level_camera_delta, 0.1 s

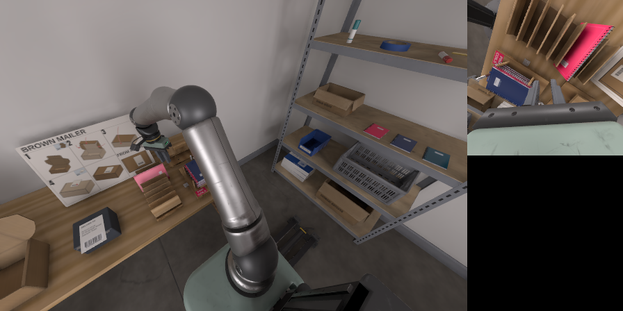R -322 547 494, 12 99 -8, -95 13 27, 23. Base. Camera 1490, 0 72 69, 100 0 0

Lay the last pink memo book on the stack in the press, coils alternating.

R453499497499533496500 B500500500
